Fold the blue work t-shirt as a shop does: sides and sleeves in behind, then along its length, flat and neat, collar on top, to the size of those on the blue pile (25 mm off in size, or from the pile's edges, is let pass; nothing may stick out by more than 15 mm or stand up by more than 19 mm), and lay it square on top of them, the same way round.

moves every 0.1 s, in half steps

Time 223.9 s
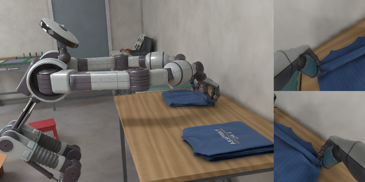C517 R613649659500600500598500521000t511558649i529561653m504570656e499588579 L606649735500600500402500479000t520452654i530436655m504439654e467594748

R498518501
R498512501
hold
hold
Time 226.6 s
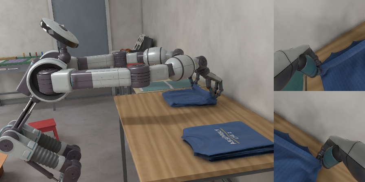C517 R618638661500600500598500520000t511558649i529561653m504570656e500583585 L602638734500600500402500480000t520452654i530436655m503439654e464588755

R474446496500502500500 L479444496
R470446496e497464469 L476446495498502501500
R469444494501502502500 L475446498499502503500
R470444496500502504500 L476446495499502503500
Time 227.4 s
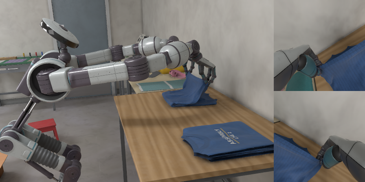C517 R605615659498600500598502517000t511558649i529561653m504570656e497571573 L591615732498600500402498483000t520452654i530436655m503439654e458577764

R463450495500502504500 L468450497
R461452495 L465454496500502504500
R461458495500500504500 L463456497
R458460494500500504500 L462462497497502503500
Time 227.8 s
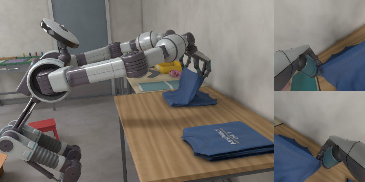C517 R596605658496600500599504517000t511558649i529561653m504570656e495565568 L584604732496600500401496484000t520452654i530436655m503439654e455572768

R454464494500502504500i500482491 L459464496497502503500
R451466493499502503500 L456464495500502504500
R449468494499502503500e485472472 L453466492
R446470491500502504500 L450470491499502503500
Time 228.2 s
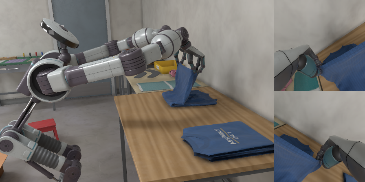C517 R586597656494600499599506515000t511558649i530560652m504570656e493560561 L574597730494600499401494485000t520452654i530436655m503439654e450569773

R445472494500502504500 L449472494499502503500
R447476493 L450474496500502504500
R452480495499500503500 L454480494
R463486495 L465488496e481488517
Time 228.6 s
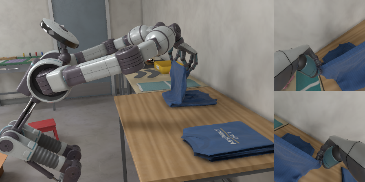C517 R574592655493600499599507514000t511558649i530560652m504570656e490557555 L563591729493600499401492486000t520452654i530436655m503439654e444567779

R474492496500500504500 L475492498499500503500
R486496498 L488496497
R496502500 L497500499
hold
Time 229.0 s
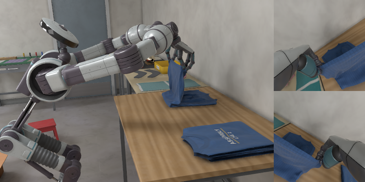C517 R570590654492600499599509514000t511558649i530560652m504570656e489556553 L560590728492600499401492486000t520452654i530436655m503439654e442566780

L501500502
hold
hold
R500498500
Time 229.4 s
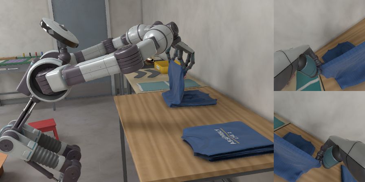C517 R570590654491600499599509514000t511558649i530560652m504570656e489556554 L560590728491600499401491486000t520452654i530436655m503439654e442566780

R500498500
R497498499
hold
hold
hold
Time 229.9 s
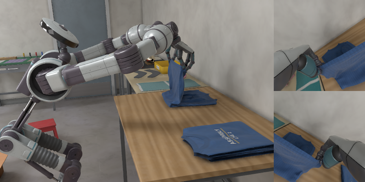C517 R570590654491600499599509514000t511558649i530560652m504570656e489556553 L560590728491600499401491486000t520452654i530436655m503439654e442566780

hold
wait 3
B495500500
B483500500
B468500500
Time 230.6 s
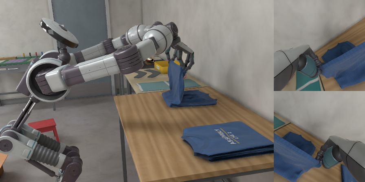C517 R569591654491600499599509514000t511558649i530560652m504570656e486556553 L559592728491600499401491486000t520452654i530436655m503439654e440566780

R490490498 B455500500
B446500500
B443500500
B447500500
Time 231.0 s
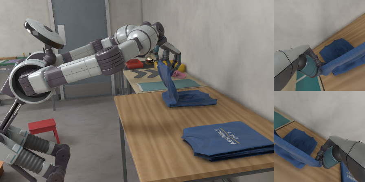C517 R546590649491600499599509514000t511558649i530560652m504570656e465556549 L536590723491600499401491486000t520452654i530436655m503439654e419566775

B456500499
B470500499
R507506501 B486500500
hold
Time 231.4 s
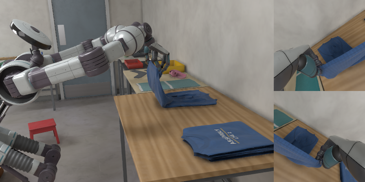C517 R531589646492600499599508514000t511558649i530560652m504570656e451556545 L521589720492600499401492486000t520452654i530436655m503439654e405566773

hold
hold
hold
hold
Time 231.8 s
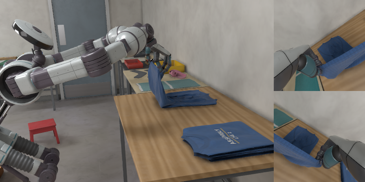C517 R534591646491600499599509514000t511558649i530560652m504570656e452556546 L523591721491600499401491486000t520452654i530436655m503439654e406566773

hold
hold
hold
hold
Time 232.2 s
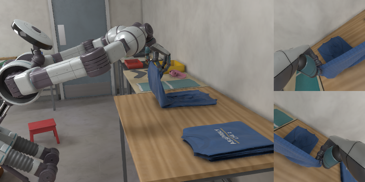C517 R533590646491600499599509514000t511558649i530560652m504570656e452556546 L523591721491600499401491486000t520452654i530436655m503439654e405566773

hold
hold
hold
R490504502 L489504500
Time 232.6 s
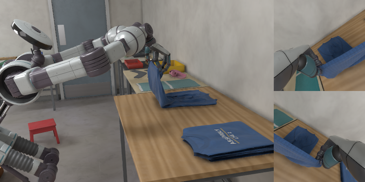C517 R533590646491600499599509514000t511558649i530560652m504570656e452556546 L523590721491600499401491486000t520452654i530436655m503439654e405566773

R477508503 L477506502
R462510504499500498500 L463510505499500498500
R450512505500502496500 L451512504500502496500
R443518504 L443518505
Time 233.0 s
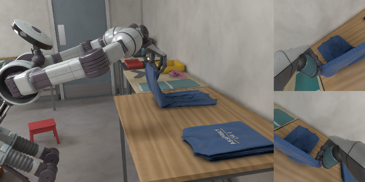C517 R526592647493600499599507513000t511558649i530560652m504570656e451557542 L516593721493600499401493487000t520452654i530436655m503439654e400568778

R440524503499500498500e488500473 L441522504499500498500
R444528501499500498500 L444528501499500498500
R445530500 L446532498499502498500
R448534497501500497500 L448532497499502498500
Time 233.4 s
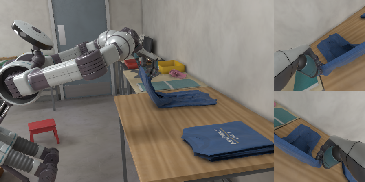C517 R513598647496600499599504513000t511558649i530560652m504570656e448558536 L504598721496600499401496487000t520452654i530436655m503439654e391572786

R447538495 L450536496499500498500e462514528
R449542494 L451542493501500497500e463510525
R449544494500502500500 L451546493e463516525
R454546494499502498500 L454548494499502498500
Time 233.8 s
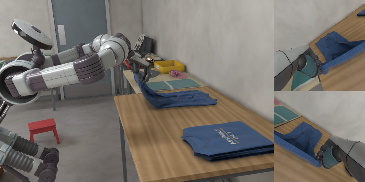C517 R502607646498600500599502512000t511558649i530560652m504570656e446561530 L493607720498600500401498488000t520452654i530436655m503439654e382575792

R456550493499500498500 L455548496499500498500
R456550495501500497500e493518479 L456550495499500498500
R456550493501500497500e493512484 L458550494
R458550494499500498500 L460550494501500497500
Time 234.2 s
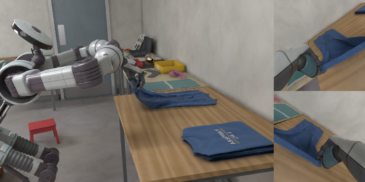C517 R493617644500600500599500512000t511558649i530560652m504570656e445565526 L484618719500600500401500488000t520452654i530436655m503439654e375580796

R459550496499500498500 L461550495501500497500
R461554495501500497500 L462552497501500497500
R463552495500500496500 L463552497498500496500
R467550495 L467548495498500496500
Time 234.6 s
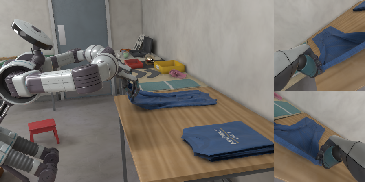C517 R485629643503600500599497512000t511558649i530560652m504570656e445571524 L475629718503600500401503488000t520452654i530436655m503439654e369585800

R472544497501500497500e499516498 L472544497
R479538498 L479536498501500497500
R484526498 L486526498
R490516498500500500500 L492516497
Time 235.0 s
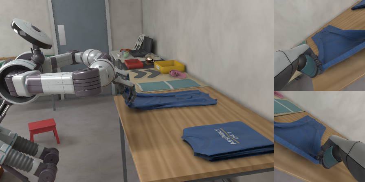C517 R480637643505600501599495512000t511558649i530560652m504570656e445574523 L471637717505600501401505488000t520452654i530436655m503439654e365588801

L497504499
hold
hold
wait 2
R503500501
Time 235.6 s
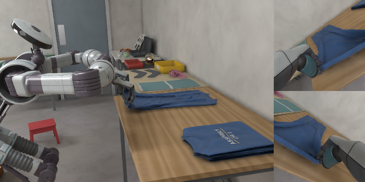C517 R480637643505600501599495512000t511558649i530560652m504570656e444575523 L470637717505600501401505488000t520452654i530436655m503439654e365588801

hold
hold
R500500500499500498500
hold
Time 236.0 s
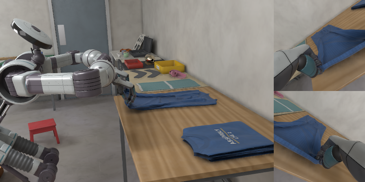C517 R480637643505600501599495512000t511558649i530560652m504570656e445575523 L470637717505600501401505488000t520452654i530436655m503439654e365588801

hold
hold
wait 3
R496506500 L496504500501500497500
R490512498501500497500 L493510499500500496500
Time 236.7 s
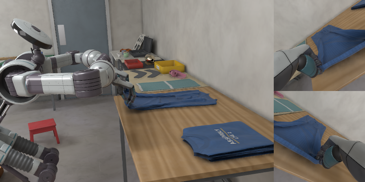C517 R479638643506600501599494512000t511558649i530560652m504570656e445575523 L470638717506600501401506488000t520452654i530436655m503439654e364589801

R486518498501500493500 L487518499499500494500
R484522498500500491500 L484524498500500491500
R479528498500500491500e502512499 L479528498502500490500
R479530496501500488500 L477528497501500488500e475514509
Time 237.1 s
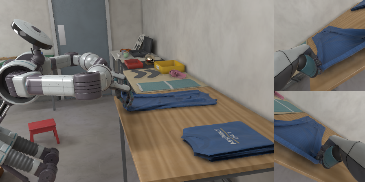C517 R476643642513599501598487512000t512558649i530560652m504570656e445578523 L467643717512599502402513488000t520452654i530436655m503439654e361592802

R477528497501500488500 L477528497500500489500
R477524497501500488500 L479524496500500489500
R479526496500500491500 L479526498502500490500
R483522497500500491500 L482522499502500490500
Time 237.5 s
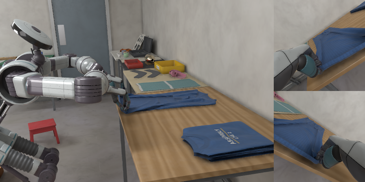C517 R472648642521598502597479512000t512558649i530560652m504570656e445582523 L463648716520598503403521488000t520452654i530436655m503439654e355595804

R488516499501500493500 L487516499500500491500
R489510500500500496500 L490510498
L493506499499500498500
R497502499499500498500
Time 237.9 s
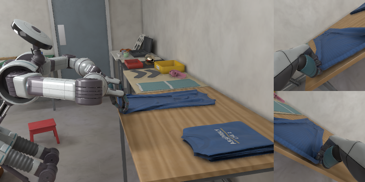C517 R470650642524597503596476512000t512558649i530560652m504570656e445584523 L461650716524597503404524488000t520452654i530436655m503439654e353596805

L500500500
hold
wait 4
Rt513521491i499487493m502487493 Lt506465485i499522490m503508496
Rt511503498i499501498m501498497 L498500501t504484493i499506496m502497498
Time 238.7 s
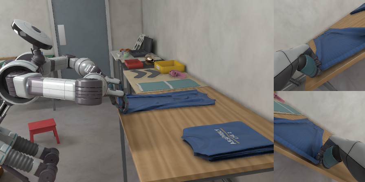C517 R470650641524597503596476512000t512558649i531560652m504570656e445584523 L461650716524597503404524488000t519452654i530436655m504439654e353596805

R497498499t507482504i499518502m500510500 L497498499t502507498i500489499m501485500
Rt506474505i498521503m500510500 L497498499t502515500i501487499m501479501
R497498499t511471505i499525503m502512498 L497498499t502519500i501480499m501480501
R497498499m502507499 Lt501514501i501486501m501489501
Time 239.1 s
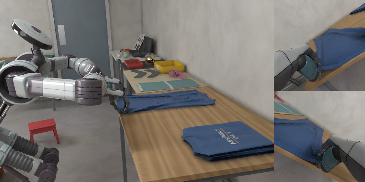C517 R470650641524597503596476512023t519537653i530579654m505580655e445584523 L460650716524597503404524488022t521463653i529423654m505419654e352596805

Rt503495500i500505500 L497498499t500505500i500493501m500497500
R498498501t500501500i500499500m500500501 Lt500499500m500501500
R497498499t499503500m500499500 L497498499i500502500
R497498499t499502500 L498498501
